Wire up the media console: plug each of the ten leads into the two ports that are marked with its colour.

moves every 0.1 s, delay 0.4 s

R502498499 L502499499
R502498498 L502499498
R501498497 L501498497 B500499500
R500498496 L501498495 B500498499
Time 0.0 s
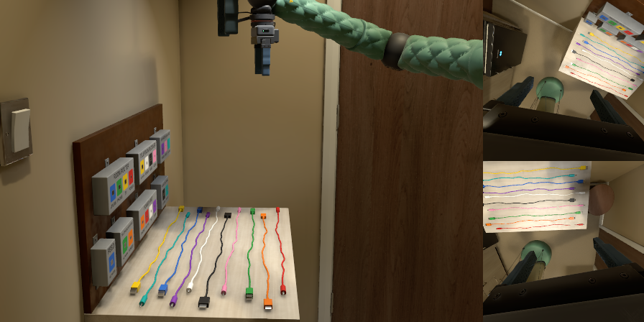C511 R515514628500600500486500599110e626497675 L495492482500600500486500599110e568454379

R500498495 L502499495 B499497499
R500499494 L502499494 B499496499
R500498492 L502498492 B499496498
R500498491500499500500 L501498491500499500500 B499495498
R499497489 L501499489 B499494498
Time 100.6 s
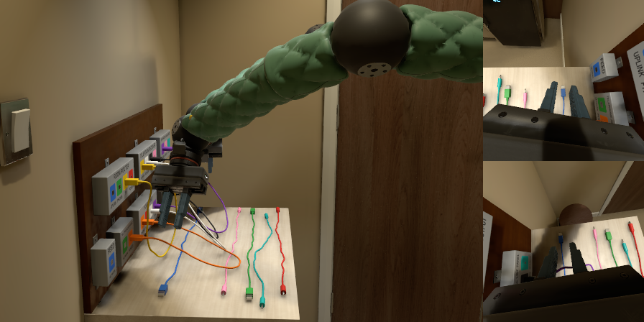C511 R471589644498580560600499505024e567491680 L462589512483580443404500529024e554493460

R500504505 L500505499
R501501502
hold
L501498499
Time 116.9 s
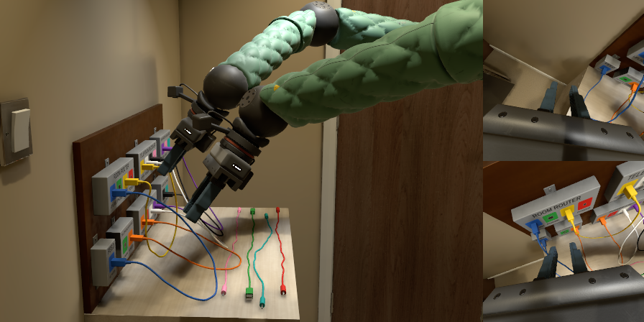C511 R462560525442580516527500596025e555478623 L479567469442580483471499596025e599483395

R518502555501518499500 L508498528500484500500
R517503555500519499500e503502522 L507499528500484500500e470501534
R517503555500519500500 L507500528500484500500e471500535
R517502554500518500500 L507499528500484500500e473502534
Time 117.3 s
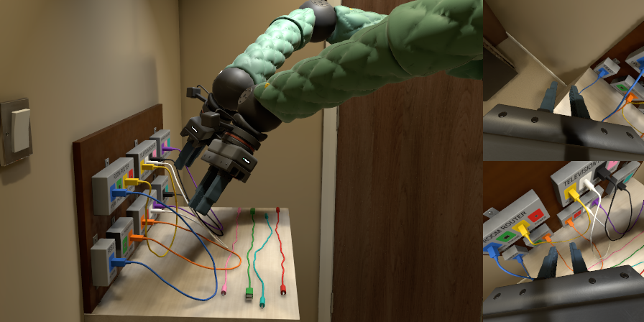C511 R469562549448580531552501586025e556475637 L481567480448580469448500585025e587481406

R518503555500518499500 L507499528500484500500e473504536
R518502555500519500500 L507498529500484500500
R518502554500519500500 L508499529500484500500
R517502552500518500500 L508499527500484500500
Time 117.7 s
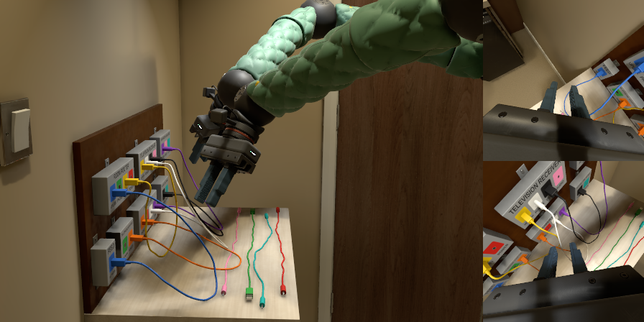C511 R475563569457580542570501571025e559473647 L484568491456580459431500573025e579480416

R517502553501518499500 L507498527500484500500
R518502553501518499500 L507499528500484500500e478508539
R518502553500518500500 L507499528500484500500e480507538
R518503554500518500500 L508499529500484500500
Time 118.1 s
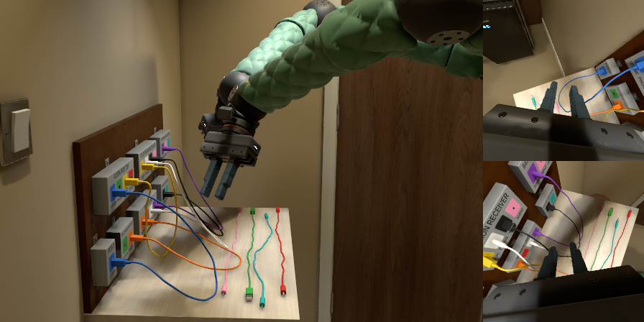C511 R482565595472580553589501546025e564474665 L486568504469580449414499551025e568481432

R518504552500517500500 L508500528500484500500
R518507551500518500497e510512524 L508504527500484500497
R516514548500517500500e508514520 L507512524500486500500
R513523542500514500500 L505521518500488500500
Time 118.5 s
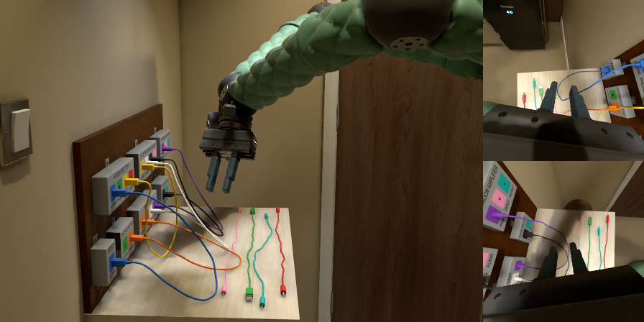C511 R489567618487580559598500521025e570475680 L489568516482580443404500529025e561482445

R510535530500509500500 L504534509500491500500e489527523
R506543517501504500500 L502543500e492531515
R503543510501502500500 L501544492500499500500e494530510
R502538510 L501538487e497525504
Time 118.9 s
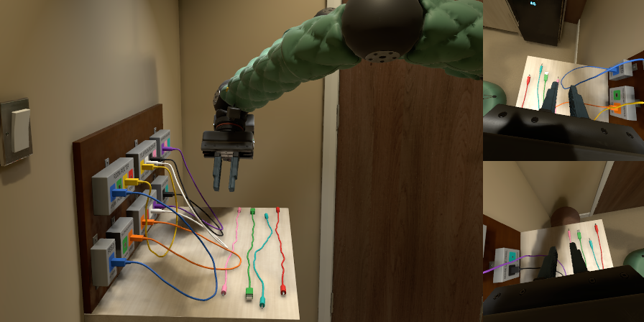C511 R496574639502580560600500497022e576479692 L491574527495580440400500508022e555489456

R502528514 L501528484
R504519516 L501520483
R503512514 L501512486
R502508510 L501508489
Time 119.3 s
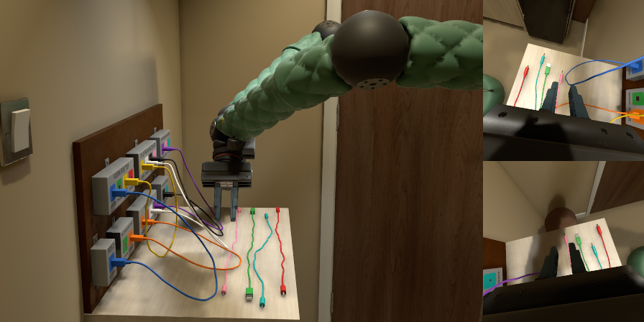C511 R497592646505580560600500492022e575489693 L491592525498580440400500504022e554498458

R501503504 L500504493
R501500500 L500501497
hold
hold
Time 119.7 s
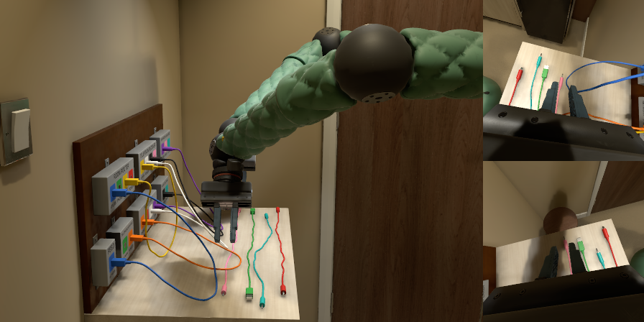C511 R498599652505580560600500492022e576492696 L492599520497580440400500504022e555501455

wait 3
R501497497 L501499497
hold
hold
R501498499
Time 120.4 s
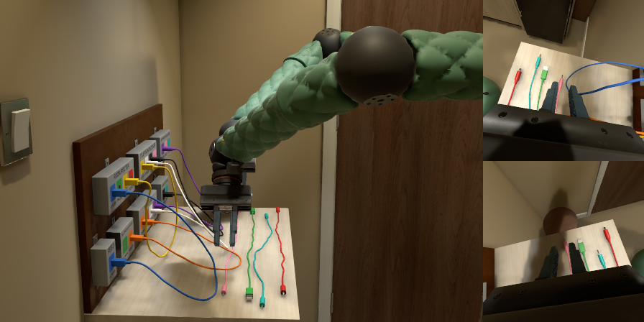C511 R498600653505580560600500492022e576493697 L491600519497580440400500504022e555502454

hold
hold
R501502501 L501502499
R501508504500499500500 L501508499
